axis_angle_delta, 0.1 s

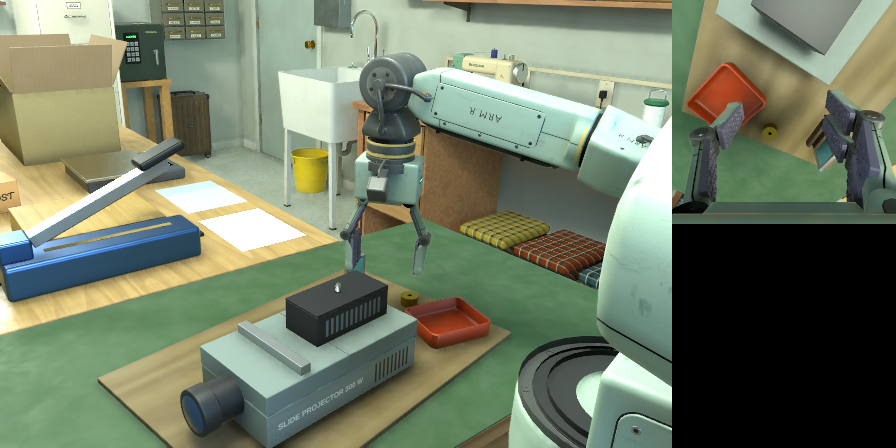R 622 -300 120, 0 0 -100, 91 42 0, 80. Base. Camera 173 327 471, 61 -71 -36, -75 -66 2

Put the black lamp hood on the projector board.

position: -0.6 3.6 1.9; rotation: 0.03 0.02 -1.00 9.5
base: 0.0 0.0 0.0
